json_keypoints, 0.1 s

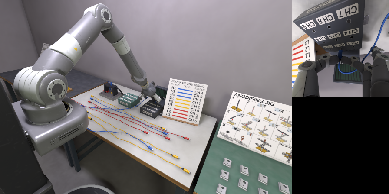R 754 -15 86, 55 -18 -81, 27 96 -2, 5, tips 0 -17 159, 30 99 175, 0 12 160, -30 95 176. Camera -100 -551 667, 70 52 -49, 61 -79 4
{"arm": {"points": [687.9, 5.8, 183.9, 751.0, -27.5, 86.6, 757.8, -3.5, 86.0], "thumb": [0.0, -16.6, 158.6], "index": [30.3, 98.9, 175.1], "middle": [0.0, 11.6, 160.4], "ring": [-30.3, 94.9, 176.0]}}

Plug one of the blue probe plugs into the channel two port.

{"arm": {"points": [687.4, 6.5, 181.6, 751.2, -24.4, 84.3, 756.7, -5.2, 83.8], "thumb": [0.0, -2.9, 150.2], "index": [30.3, 98.8, 175.2], "middle": [0.0, -9.5, 146.4]}}
